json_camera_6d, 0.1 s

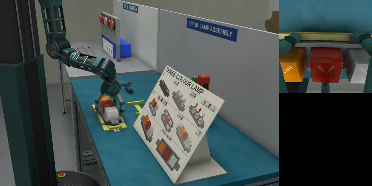R -135 80 1438, -1 93 36, -18 35 -92, 108, tips 0 -62 152, 53 31 153, -54 31 153. Base. Camera 608, 1 -94 -35
{"arm": {"position": [-0.135, 0.080, 1.438], "rotation": [0.984, 0.070, -0.164, -0.179, 0.355, -0.918], "gripper": 0.108, "thumb": [0.000, -0.062, 0.152], "index": [0.053, 0.031, 0.153], "middle": [-0.054, 0.031, 0.153]}, "base": [0.000, 0.000, 0.000]}

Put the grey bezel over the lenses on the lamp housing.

{"arm": {"position": [-0.135, 0.080, 1.439], "rotation": [0.984, 0.070, -0.164, -0.178, 0.355, -0.918], "gripper": 0.110, "thumb": [0.000, -0.063, 0.152], "index": [0.054, 0.032, 0.153], "middle": [-0.054, 0.031, 0.153]}, "base": [0.000, 0.000, 0.000]}
